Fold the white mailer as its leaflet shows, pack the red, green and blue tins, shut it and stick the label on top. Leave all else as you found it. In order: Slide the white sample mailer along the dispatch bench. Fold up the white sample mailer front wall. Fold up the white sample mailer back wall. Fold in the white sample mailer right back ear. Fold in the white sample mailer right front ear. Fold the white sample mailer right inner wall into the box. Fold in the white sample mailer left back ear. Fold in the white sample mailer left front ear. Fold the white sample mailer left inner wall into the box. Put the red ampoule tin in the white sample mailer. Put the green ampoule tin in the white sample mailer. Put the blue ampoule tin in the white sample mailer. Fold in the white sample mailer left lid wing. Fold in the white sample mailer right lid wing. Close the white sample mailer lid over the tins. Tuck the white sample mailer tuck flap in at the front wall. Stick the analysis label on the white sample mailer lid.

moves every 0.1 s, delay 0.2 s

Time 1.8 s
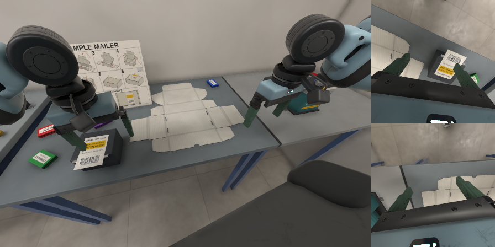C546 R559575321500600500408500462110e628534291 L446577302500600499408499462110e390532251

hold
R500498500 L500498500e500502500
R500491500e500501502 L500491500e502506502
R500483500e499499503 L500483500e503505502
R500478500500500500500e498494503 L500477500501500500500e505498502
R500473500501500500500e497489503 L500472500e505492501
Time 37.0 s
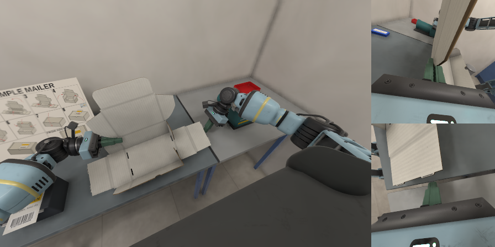C546 R522633356456588480460500592000e598582310 L433612330592518535537486408003e385588235

R482479474499500510540 L503520501499500503500
R488480471505500506530 L503524501499500504500
R491483469509500504540 L502525501498499505500
R492486469511500503527 L502523502498498505500
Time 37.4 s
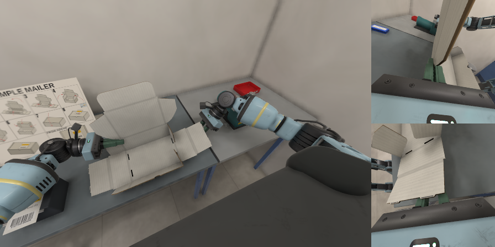C546 R511628347441577476460498592027e599585307 L434617330592520534537486408003e387589237

R490490469513501502536 L501517501499498504500
R486492467515501502500 L500509501
R481495465517501502527 L500502500502499502500
R477498465519501502500 L502499498506500503500
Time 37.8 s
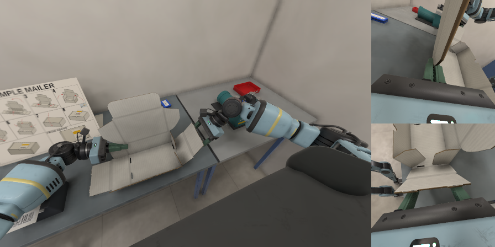C546 R506622332437578491461479590090e609583301 L434626330590526534538486409003e389591238

R472501470518502501500e488516498 L502499496508500504500
R470503478515503499500e476523503 L502500495509500504500
R471501495512503498500e470522507 L501500497507500503500
R476501515507503497500e470514510
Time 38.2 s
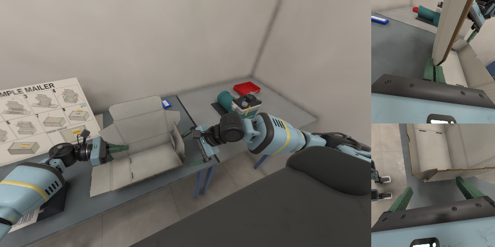C546 R496621319436576513464456582109e605590300 L435626329589528536539495408003e387592235

R477501524501503495500e467506515
R476504521497503491500 L503500500501500500500
R476508512494504486500
R478513502490505482500
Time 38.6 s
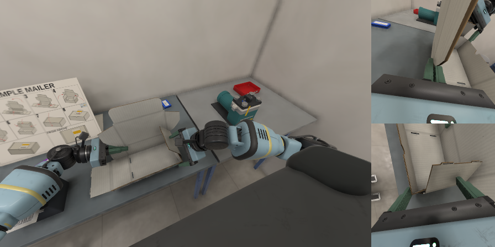C546 R486622323442578522465452581109e590594305 L434627329588528538540500408003e387592233

R484517496488505479500
R490521495489504478500
R498525497490504477500
R506528500491503476500
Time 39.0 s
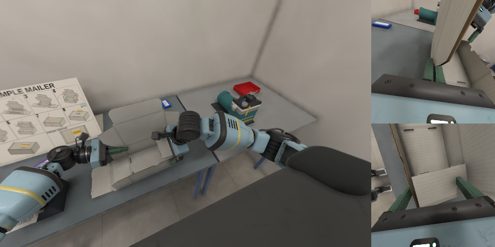C546 R478627324466593513461474588110e568594312 L435627329588528539540500408003e387592233

R514526505492502479500
R521517509494501484500e492493504
R525509510497501490500e505494505
R525503510499501494500e513495504
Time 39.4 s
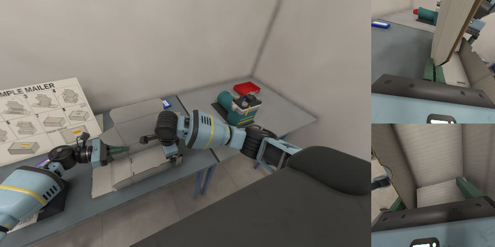C546 R481637325497600503460496591110e558592313 L436627329588528538539500408003e387592233

R526501506496501494476
R521498497492502493500
R515498486487503492460
R514498481483503490470e495495503
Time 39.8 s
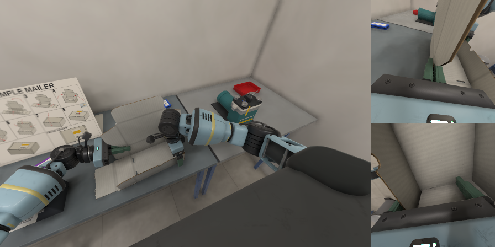C546 R489638326505600497457504590096e561590314 L437626329589527538539500408003e387593234

R513500480481503490464e494489507
R511502482480503490500e492486507
R509507487483503491500e492490505
R506512494490503494500e495495503
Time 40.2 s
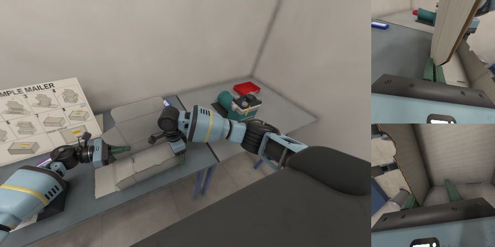C546 R492637319515596478459526587048e559588316 L437626329589527538539499408003e387593234

R505515497e499501500
R505515498
hold
R506514497494502497500
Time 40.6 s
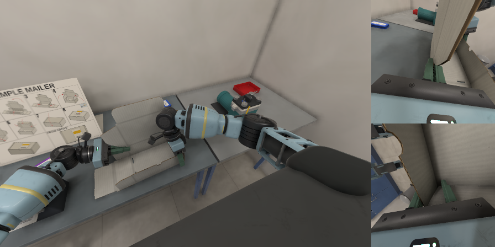C545 R493637317521592467462539584041e557584318 L437627329588527538539500408003e387593234

hold
hold
R500504494497502500500e503498501
R494495491500503505496e507492504
R487491490503504515500e519495502
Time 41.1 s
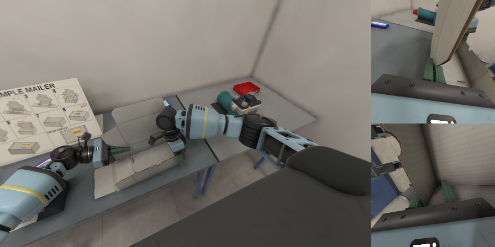C545 R493637317520593468462538584041e557583319 L437627329589527538539500408003e387593234

R481490491508506524496e532503498
R481493492507506529500e539510493
R482495494504505532495
R484496496502503533500
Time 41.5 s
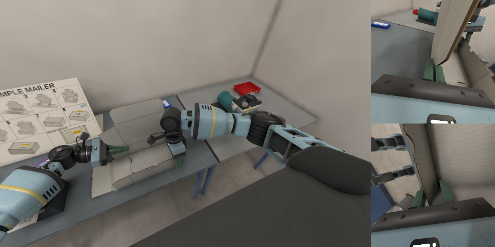C546 R488635313500596474460524589033e565583318 L435627329588527538539500408003e387592234

R486496496500502530472 L500500500500501500523
R492497498499501519500
hold
R498500501
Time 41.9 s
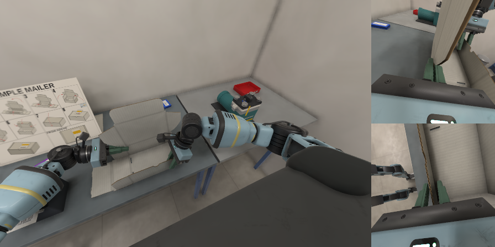C546 R481632311453585478460501592008e584590311 L435626329589527537539500408003e387592234

hold
hold
hold
hold
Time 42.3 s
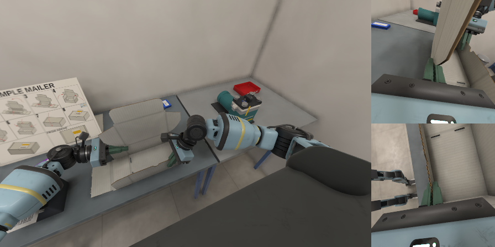C546 R481632311451584478460500592003e584590311 L435626329589527537539500408012e387592234

L498500499499500501517
L490501495499499503500e492493496
L481502490498499505507e486489491
L478507487496499509500
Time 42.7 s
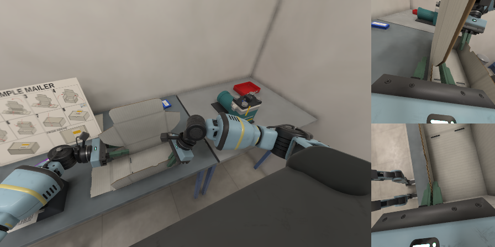C546 R480632311451584478460500592003e584590311 L435626328588529537539500408043e385591233

L480512487494499513500
L482513488493499515500
L484513489494500514500
L490508493496500509500
